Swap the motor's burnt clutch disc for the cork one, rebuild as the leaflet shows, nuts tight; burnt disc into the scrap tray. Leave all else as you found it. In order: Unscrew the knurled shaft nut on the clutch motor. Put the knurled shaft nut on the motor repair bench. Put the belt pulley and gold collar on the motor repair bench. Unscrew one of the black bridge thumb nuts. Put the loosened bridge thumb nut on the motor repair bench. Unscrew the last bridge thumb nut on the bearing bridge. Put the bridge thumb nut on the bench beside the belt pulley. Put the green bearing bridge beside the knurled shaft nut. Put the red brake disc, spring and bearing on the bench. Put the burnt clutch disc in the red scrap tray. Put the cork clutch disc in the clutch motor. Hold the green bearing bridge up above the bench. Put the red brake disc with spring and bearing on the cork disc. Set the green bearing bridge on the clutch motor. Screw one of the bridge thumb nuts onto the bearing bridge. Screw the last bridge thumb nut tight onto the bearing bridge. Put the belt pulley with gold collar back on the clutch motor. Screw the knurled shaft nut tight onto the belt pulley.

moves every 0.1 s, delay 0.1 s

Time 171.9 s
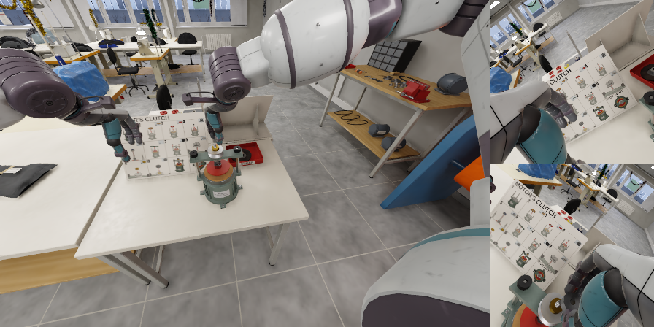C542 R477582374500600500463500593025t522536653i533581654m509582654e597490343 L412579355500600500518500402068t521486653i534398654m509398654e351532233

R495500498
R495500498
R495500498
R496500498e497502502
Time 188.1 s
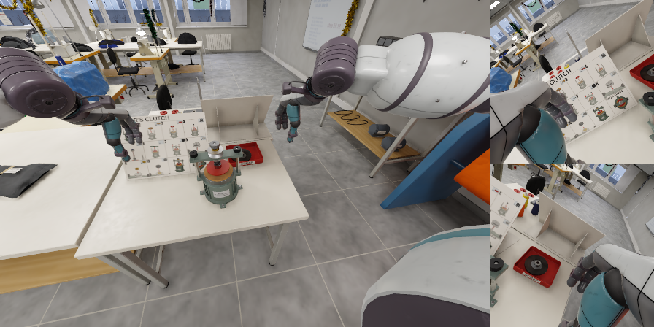C542 R539578377499600500484500599060t521518653i534598654m509599654e653531311 L412579355500600500518500402068t521486653i534398654m509398654e351532233

hold
hold
hold
hold
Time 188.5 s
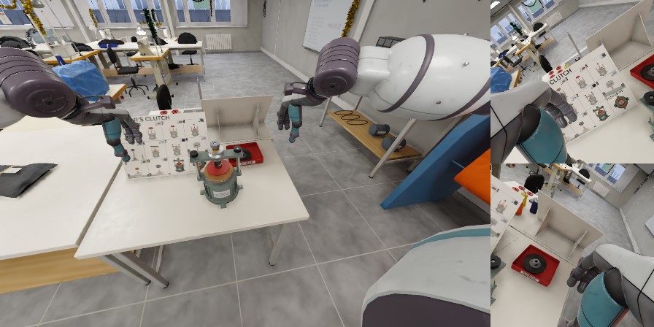C542 R540578377500600500484500599060t521518653i534598654m509599654e653531311 L412579355500600500518500402068t521486653i534398654m509398654e351532233

hold
hold
R500500500
hold
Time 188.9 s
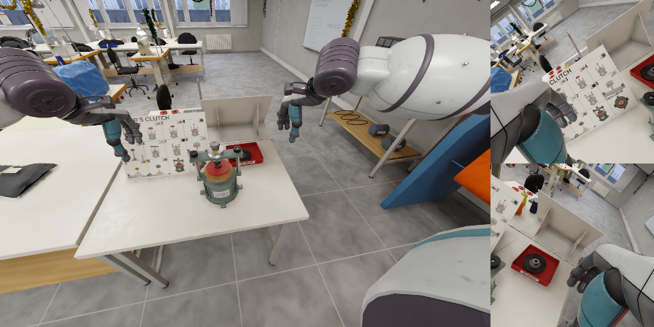C542 R540578377500600500484500599060t521518653i534598654m509599654e653531311 L412579355500600500518500402068t521486653i534398654m509398654e351532233

hold
L500500500
hold
hold
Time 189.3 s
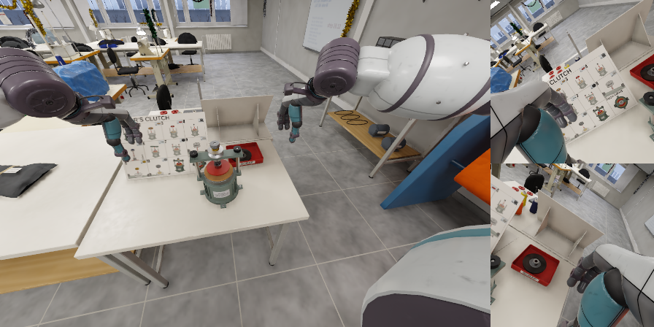C542 R540578377500600500484500599060t521518653i534598654m509599654e653531311 L412579355500600500518500402068t521486653i534398654m509398654e351532233

done
